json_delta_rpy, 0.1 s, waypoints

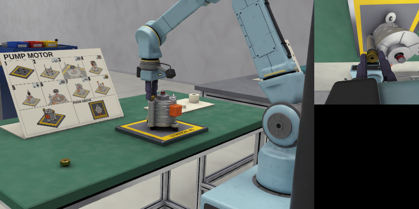R 518 57 139, 0 0 -100, 20 -98 0, 24. Camera -304 899 382, 66 -71 -23, -73 -69 2

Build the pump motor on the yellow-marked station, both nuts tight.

{"arm": {"position": {"x": 8.3, "y": 0.1, "z": -1.0}, "rotation": {"roll": 0.0, "pitch": -0.1, "yaw": -38.9}, "grip": 0.00}}
